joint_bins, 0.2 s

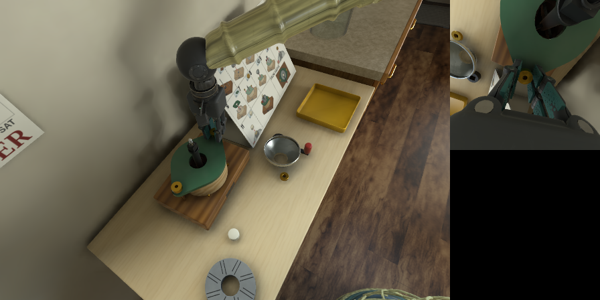R joints 123 23 48 82 -55 -71 -63, 858 -120 143, 0 0 -100, 97 25 0, 23. Torso joints 575. Camera 526 183 675, 41 -41 -82, -80 -58 -12

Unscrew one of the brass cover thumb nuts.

128 127 128 127 128 127 127 76 128
